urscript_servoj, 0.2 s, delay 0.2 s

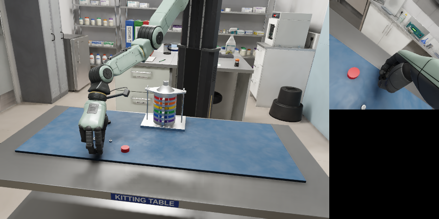R joints -6 46 31 21 -45 -36, 817 145 35, 0 0 -100, 86 51 0, 17, tips 20 38 149, 31 73 150, 8 74 150, -13 50 70. Torso joints 765. Base. Camera 1317 778 510, -75 -53 -38, -59 81 4
servoj([-0.1000, 0.8095, 0.5379, 0.3728, -0.7837, -0.6260])
rq_move(218)
set_thumb([0.020, 0.038, 0.149])
set_index([0.031, 0.073, 0.150])
set_middle([0.008, 0.074, 0.150])
set_ring([-0.013, 0.050, 0.070])
set_torso([0.765])
set_base([0.000, 0.000, 0.0000])

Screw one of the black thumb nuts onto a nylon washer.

servoj([-0.0999, 0.8081, 0.5426, 0.3715, -0.7868, -0.6243])
rq_move(251)
set_thumb([0.021, 0.052, 0.145])
set_index([0.030, 0.065, 0.148])
set_middle([0.008, 0.068, 0.148])
set_ring([-0.013, 0.051, 0.067])
set_torso([0.811])
set_base([0.000, 0.000, -0.0006])
